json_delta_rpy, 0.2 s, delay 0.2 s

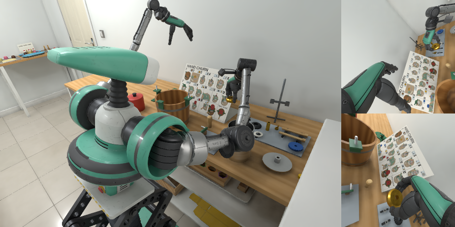R 645 -145 202, -3 -5 -100, 67 74 -6, 49, tips 15 14 124, 24 78 125, 6 78 126, -10 43 56, -22 42 51. L 628 171 469, 22 9 -97, -70 71 -9, 96, tips 15 12 123, 21 -106 124, 4 -106 125, -13 -107 122, -28 -104 102. Base. Camera -193 -543 669, 60 61 -52, 68 -73 -9

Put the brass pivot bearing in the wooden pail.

{"right": {"position": {"x": -15.1, "y": 49.5, "z": 14.8}, "rotation": {"roll": -0.2, "pitch": 0.7, "yaw": 0.6}, "grip": 0.35}}
